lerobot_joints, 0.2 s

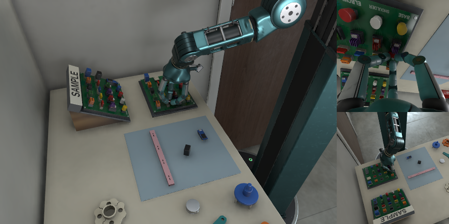R joints -10 -10 85 -39 -73 -68, 350 -9 801, 21 9 -97, -8 99 8, 11, tips 0 -16 151, 11 7 150, -11 6 150. Torso joints 839. Base. Camera 309 686 1370, 5 -74 -67, -100 -6 0
{"j1.pos": -10.4, "j2.pos": -9.9, "j3.pos": 85.3, "j4.pos": -38.6, "j5.pos": -72.6, "j6.pos": -68.1, "grip.pos": 7, "thumb_x.pos": 0.0, "thumb_y.pos": -16.0, "thumb_z.pos": 150.9, "index_x.pos": 11.4, "index_y.pos": 6.6, "index_z.pos": 150.1, "middle_x.pos": -10.7, "middle_y.pos": 6.2, "middle_z.pos": 150.2, "t1.pos": 838.5, "forward.pos": 0.0, "left.pos": 0.0, "turn_left.pos": 0.0}

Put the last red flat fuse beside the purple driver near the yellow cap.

{"j1.pos": -10.6, "j2.pos": -10.4, "j3.pos": 88.1, "j4.pos": -38.2, "j5.pos": -74.4, "j6.pos": -69.5, "grip.pos": 6, "thumb_x.pos": 0.0, "thumb_y.pos": -14.2, "thumb_z.pos": 150.2, "index_x.pos": 11.4, "index_y.pos": 6.6, "index_z.pos": 151.1, "middle_x.pos": -9.7, "middle_y.pos": 6.2, "middle_z.pos": 150.2, "t1.pos": 838.5, "forward.pos": -0.3, "left.pos": 0.0, "turn_left.pos": 0.0}
